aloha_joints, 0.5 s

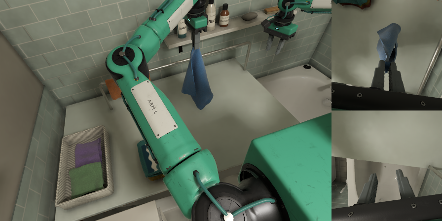R joints 117 48 -114 94 -73 85 -66, 623 -305 306, 1 1 -100, 95 31 1, 36. L joints 106 15 -87 68 102 -103 -35, 672 46 404, -1 0 -100, 100 0 -1, 9. Torso joints 698. Base. Camera 4 320 820, 66 -10 -74, -29 -95 -13
[1.855, 0.254, -1.511, 1.185, 1.786, -1.801, -0.608, 0.08, 2.042, 0.836, -1.990, 1.637, -1.273, 1.481, -1.158, 0.33, 0.698, 0.000, 0.000, 0.000]

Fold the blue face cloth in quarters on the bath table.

[1.855, 0.253, -1.511, 1.185, 1.786, -1.801, -0.608, 0.05, 2.042, 0.837, -1.990, 1.637, -1.273, 1.481, -1.158, 0.33, 0.698, 0.000, 0.000, 0.000]
